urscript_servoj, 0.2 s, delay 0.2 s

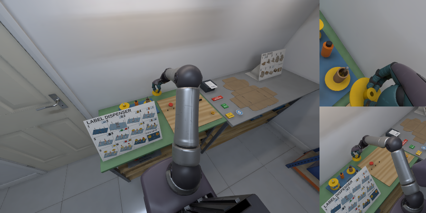R joints 24 47 8 72 31 38 -65, 692 -122 159, 0 0 -100, 91 41 0, 19, tips 15 30 124, 24 63 125, 7 64 125, -10 43 56, -22 42 51. Torso joints 699. Base. Camera 16 123 763, 62 -25 -75, -37 -93 0
servoj([0.4137, 0.8212, 0.1443, 1.2493, 0.5419, 0.6624, -1.1312])
rq_move(205)
set_thumb([0.015, 0.030, 0.124])
set_index([0.024, 0.063, 0.125])
set_middle([0.007, 0.064, 0.125])
set_ring([-0.010, 0.043, 0.056])
set_little([-0.022, 0.042, 0.051])
set_torso([0.699])
set_base([0.000, 0.000, 0.0000])

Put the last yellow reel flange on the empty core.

servoj([0.3299, 0.8670, 0.2169, 1.2056, 0.4968, 0.7084, -1.2008])
rq_move(246)
set_thumb([0.017, 0.042, 0.120])
set_index([0.023, 0.058, 0.123])
set_middle([0.005, 0.058, 0.123])
set_little([-0.021, 0.041, 0.051])
